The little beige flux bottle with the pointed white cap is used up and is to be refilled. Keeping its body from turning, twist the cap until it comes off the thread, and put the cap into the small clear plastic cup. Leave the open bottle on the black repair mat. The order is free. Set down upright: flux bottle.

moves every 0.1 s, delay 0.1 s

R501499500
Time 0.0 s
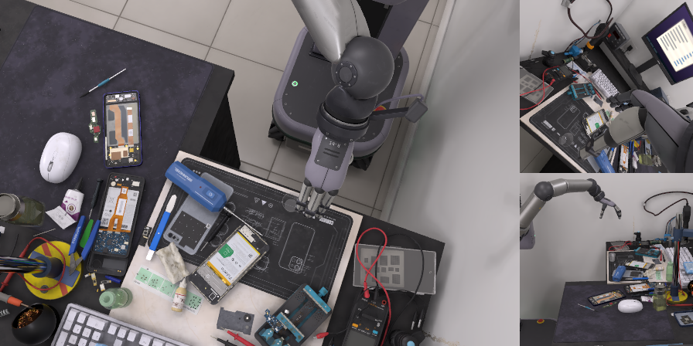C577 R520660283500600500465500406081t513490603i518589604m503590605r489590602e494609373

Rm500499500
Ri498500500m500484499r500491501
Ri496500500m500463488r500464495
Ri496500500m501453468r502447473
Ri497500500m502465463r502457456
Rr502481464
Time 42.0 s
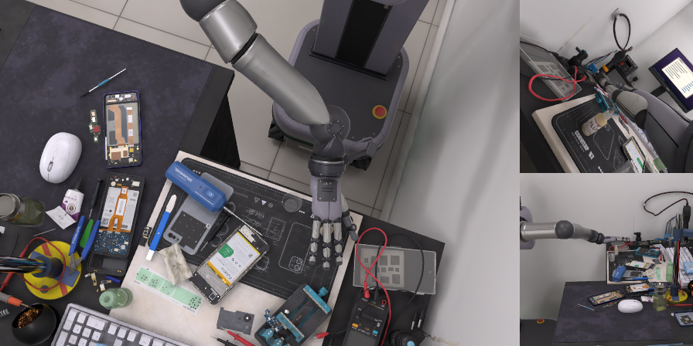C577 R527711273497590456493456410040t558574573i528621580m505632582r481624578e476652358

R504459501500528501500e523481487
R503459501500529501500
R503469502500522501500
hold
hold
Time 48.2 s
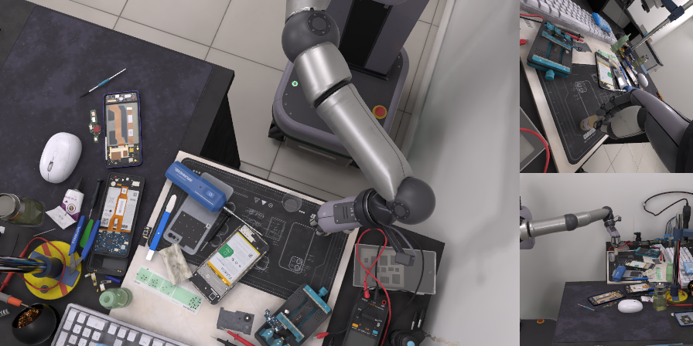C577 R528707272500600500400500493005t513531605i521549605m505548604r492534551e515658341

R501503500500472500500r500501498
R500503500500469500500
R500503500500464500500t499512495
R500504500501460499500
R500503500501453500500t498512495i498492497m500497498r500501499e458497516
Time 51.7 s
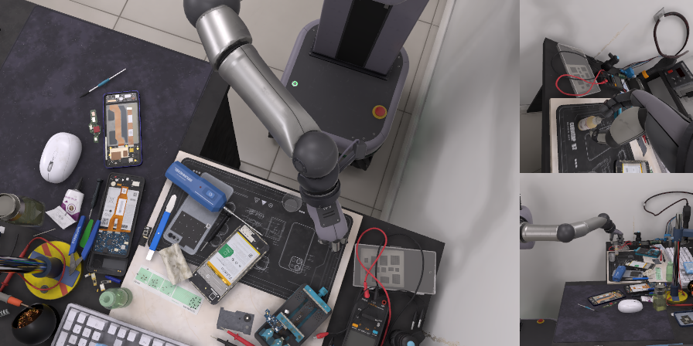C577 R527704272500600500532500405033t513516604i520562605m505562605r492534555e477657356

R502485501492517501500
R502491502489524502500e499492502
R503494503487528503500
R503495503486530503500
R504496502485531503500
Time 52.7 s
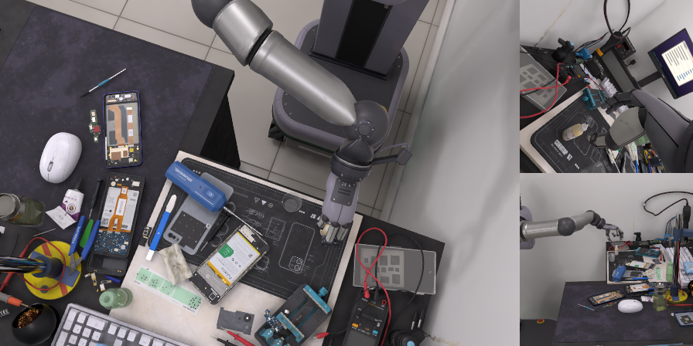C577 R528697273486596475472472408045t513511604i520568605m505568605r492534555e482651353

R504497502485530503500
R503497502489522502500
hold
hold
R501499501499502500500
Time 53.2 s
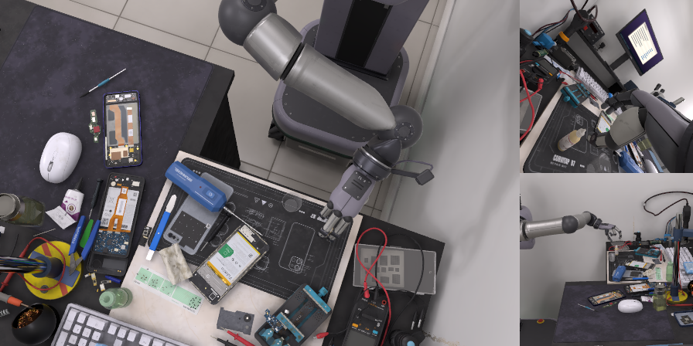C577 R529696273473590466444457429045t513511604i520568605m505568605r492534555e492652348

hold
R501499500
hold
Rt513506501i500509500m500504501r500500501
Rt536525495i501526495m500519502r500499513
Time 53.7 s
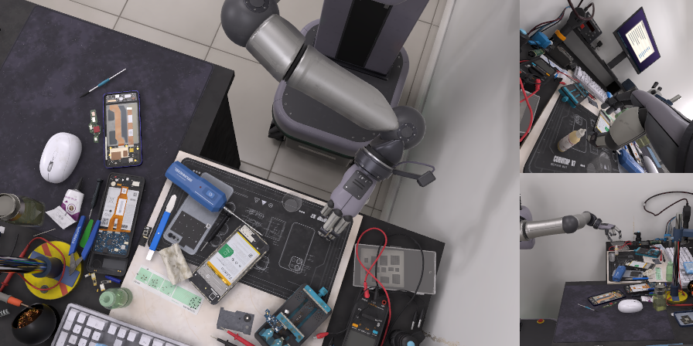C577 R529696273472590466443456431045t513511604i520569605m505568605r492534555e493652347

Rt545544481i502540486m500538497r497521540
Rt531557467i502538481m499549484r494564540
Rt501555462i501523485m499539480r494582515
Rt488536474i500511491r497564489
Rt490516488i500504496m499509492r499529485
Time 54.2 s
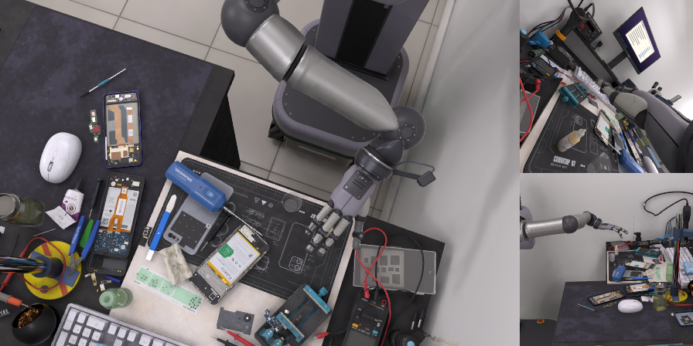C577 R529696273473590466443456431035t562569575i522614589m504619594r486589602e493652347

Rt495506496i500504496r500509493
R500502501500501500500t495503499m500502498r500506494
R500516500500504500500t495502501i500502497
R501533500500508500500t497501500
R501546499500511500500t500500499i500500499
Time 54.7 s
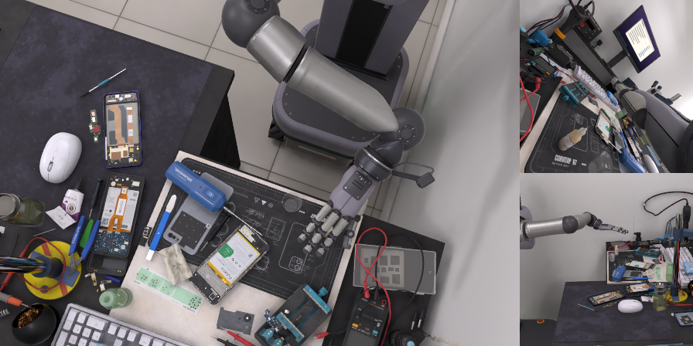C577 R528698273472590467441456432025t547587563i522619583m504629586r485621582e493653347

R501550499500512500500t500500499i500499500
R501538500i500499500
Ri500503496
hold
hold
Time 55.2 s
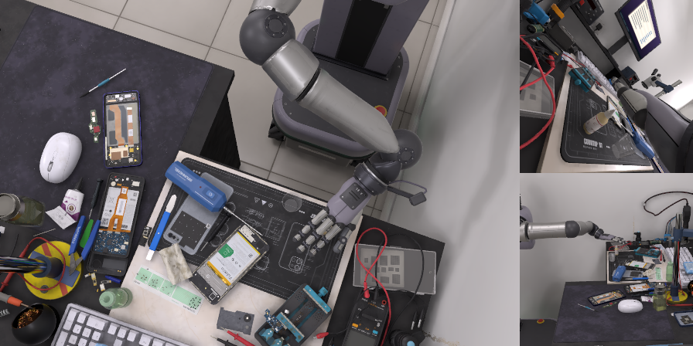C577 R528713273468590470434457439023t547587562i522617586m504629586r485622582e499661344

hold
hold
R500509500i500499500
R500518499i501502497e503515499
R500524499
R500523499500501500500
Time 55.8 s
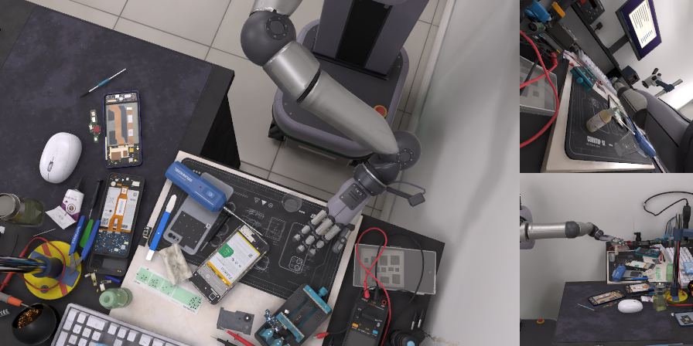C577 R528714273468590470434456439023t547587562i522617586m504629585r485622582e500663344

R501519500500504500500
R501516500500508501500
R502512500500513501500
R501509499500517500500
R502507499500520500500i500503496
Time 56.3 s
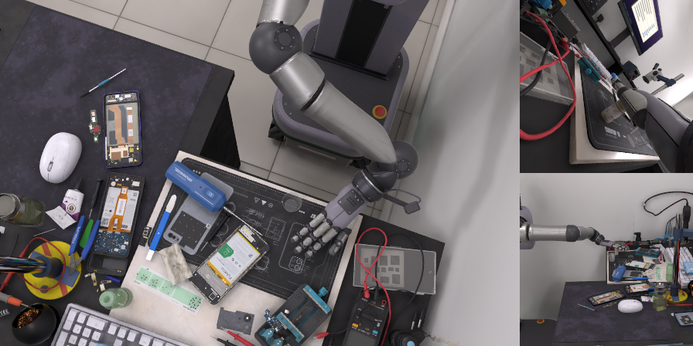C577 R528723272466590472430456444024t547587562i523618585m504629585r485622582e504669343

R502507499500522500500
R501508500501521500500i499502496
R501509500501518500500i499502496
R500511501i499502496m500499501
R500513501i499502497
